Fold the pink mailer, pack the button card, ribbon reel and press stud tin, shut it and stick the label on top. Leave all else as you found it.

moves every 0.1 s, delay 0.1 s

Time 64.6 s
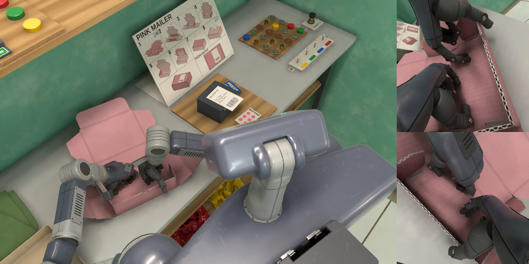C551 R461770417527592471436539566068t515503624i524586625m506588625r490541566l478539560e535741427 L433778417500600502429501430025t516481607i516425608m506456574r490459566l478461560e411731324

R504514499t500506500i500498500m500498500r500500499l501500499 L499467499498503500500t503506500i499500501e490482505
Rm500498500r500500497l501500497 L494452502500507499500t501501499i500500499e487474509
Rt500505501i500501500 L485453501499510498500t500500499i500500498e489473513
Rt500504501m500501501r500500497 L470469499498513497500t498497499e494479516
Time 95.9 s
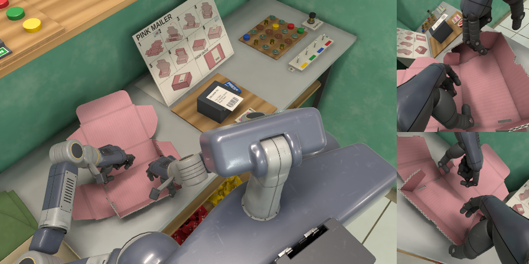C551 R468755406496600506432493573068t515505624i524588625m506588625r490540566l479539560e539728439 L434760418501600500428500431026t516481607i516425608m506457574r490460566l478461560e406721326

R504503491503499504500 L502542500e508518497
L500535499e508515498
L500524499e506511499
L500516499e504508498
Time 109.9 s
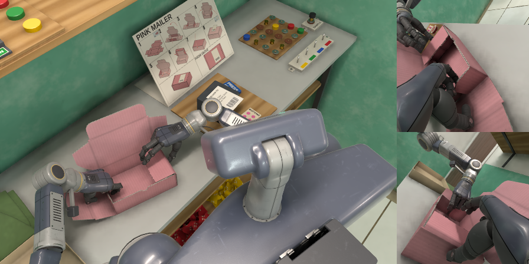C551 R462756431450582472428443459087t515495624i524597625m506597625r491540566l479539560e570747426 L421771405495599511410500457026t516482607i516425608m506456574r490460566l478461560e408727317

R500501500t500503501i500489500m500489500 Lm500500502
R501502500i500488500m500488500
R502503500500500499500i500489500m500488500
R502503500t500502500i500489500m500488500 Lm499500502
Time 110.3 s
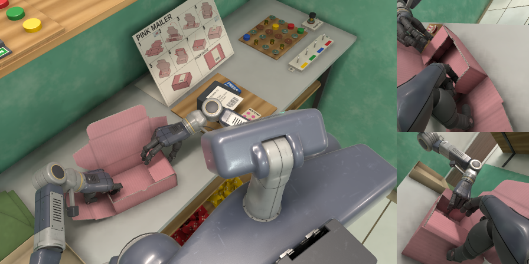C551 R462756431450582472429443459077t515496624i524588626m506588626r491540566l479539560e571747426 L421771405495599511410500457026t516482607i516425608m507456574r489460567l478461560e408727317

R501502501501500499500t500507501i500499500m500499500 Lr501499500
R501502501t500509501m500502499r499500498l500500498
R502502500t500513501i500499500m500499499e503498502
R502503500500500499500r500500497l500500498
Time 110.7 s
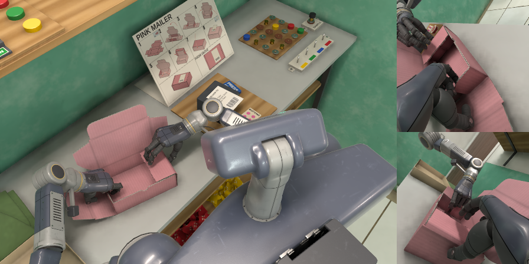C551 R463757432452583473428444459068t515500625i524583626m506583625r490540566l479539559e571747426 L421771405495599511410500457026t516482607i516425608m506456574r490459566l478461560e408727317

R501502501 Lm500501502r500500501
R501502501501500499500t501506500i500498500m500498500l500500499
R501502500t501506500i500498500m500498500 Lr500501501
R501502500t500505499i500497499m500497500
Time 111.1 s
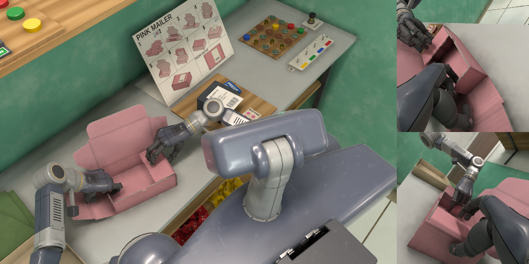C551 R464758432453584473427446459056t515507625i524579626m506579625r490540563l479539557e572746427 L421771405495599511410500457026t516482607i516425608m506457574r490459566l478461560e408727317

R502502500500500499500t500506499i500496499m500497500
R502502501t500506500i500496500m500496500 Lm500499502
R501502501t501507500i500496500m500496500
R501502500501500499500t501507500i500496500m500495500
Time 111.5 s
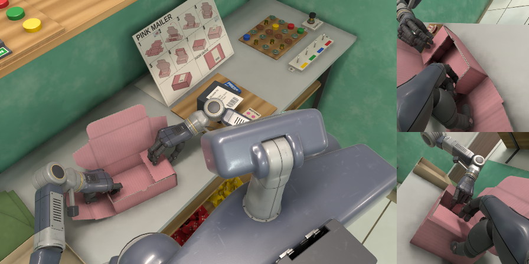C551 R465759433454585474426447458048t515512624i524575625m506575625r490540563l479539557e573746426 L421771405495599511410500457025t516482607i516425608m506457574r490460566l478461560e408727317

R499504499503500496500t501507500i500496500m500496500
R498509498504500493500t500503500i500504501m500504501r500500502l500500502
R497516497504500492500t500502500
R496523497504500493500i500505500
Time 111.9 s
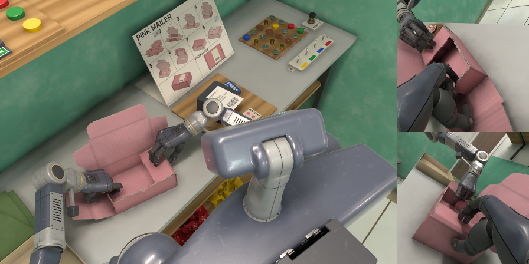C551 R465761433459588477423453457040t515517625i524572625m506572625r490540563l479539557e572745428 L421771405495599511410500457026t516482607i516425608m506457574r490460566l478461560e408727317

R495523498505500491500m500503500r500500502l500500501 Lm499499502
R495518497507500488500
R495518497507500486500t500504500m500500499r499500503e489483517 Lr500499500
R494518496506500485500t500504499m500499500r500499505 Lm500499503
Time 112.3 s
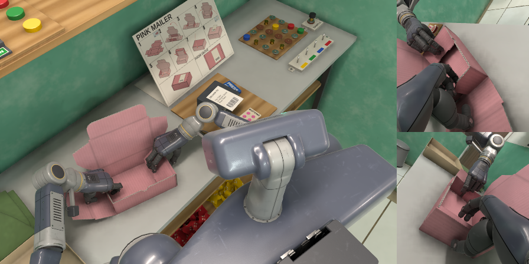C551 R464768433471594486418467453047t515515625i524577625m506577625r490541561l478539559e570742431 L421771405495599511410500457026t516482607i516425608m506457573r490460566l478461560e408727317

R495516496504499489500i500499500
R497514497500499494500r500499509
Rt499503500r500500512 Lm500499504
Rt500507500i500498500m500498500r500500509l501500500
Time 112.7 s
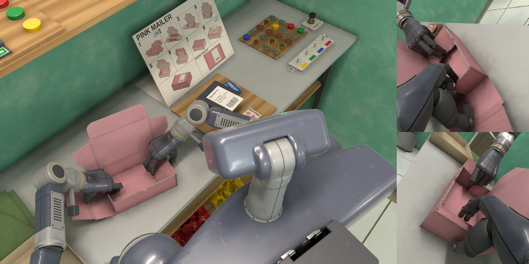C551 R463770432484599494414483451047t515514624i524576625m506577625r490541557l478539559e566735437 L421771405495599511410500457026t516482607i516425608m506456573r490459566l478461560e408727317

Rt500511499i499496499m500496499r500500505l501500498
Rt501513499m500496499r500500498
Rt500504500i500502500m500502500r500499501l500500501 Lm500500504
R500501499499500499500t501501500i501497501m500496501r500498502 Lr500501500
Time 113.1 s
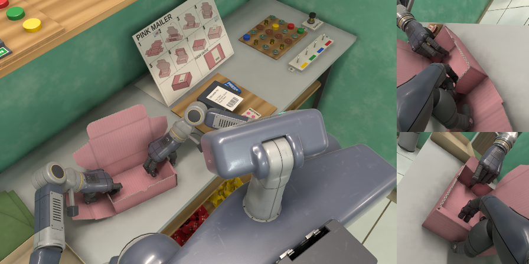C551 R463772432486599493414484451044t515514624i523573625m506573625r490542564l479539558e566736437 L420771405495599511410500457026t516482607i516425608m506456574r490459566l478461560e408727317

R500495500502501495500
R501490500505501491500m500495500
R501488500507500487500t500501500i500494500m500494500 Lr500500501
R501491500508500485500i500494500m500499500
